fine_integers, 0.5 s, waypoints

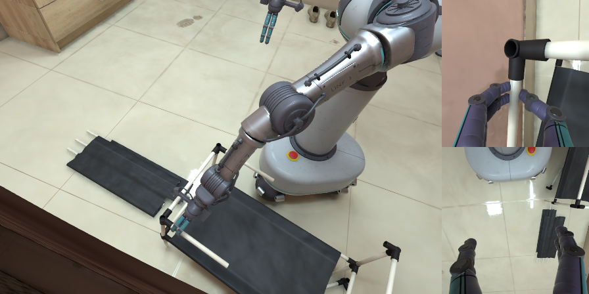R 276 15 645, 0 0 -100, 0 100 0, 83, tips 0 -50 96, 8 49 97, -8 49 97. L 308 544 372, 33 58 -74, -7 -77 -63, 6, tips 0 8 95, 8 -9 97, -8 -9 97. Camera 187 702 1001, 15 -57 -81, -93 -36 8
27588,1469,64472,-8,31404,6,8320,0,-4983,9610,760,4898,9687,-760,4898,9687,30814,54389,37247,-24333,2295,-3912,561,0,821,9503,760,-886,9687,-760,-854,9668

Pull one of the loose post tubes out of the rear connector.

27582,1487,64476,-13,31401,4,8320,0,-4982,9610,760,4898,9687,-760,4898,9687,28287,55084,36430,-24251,1230,-4989,0,0,-1884,7500,760,1815,7992,-760,1547,8070
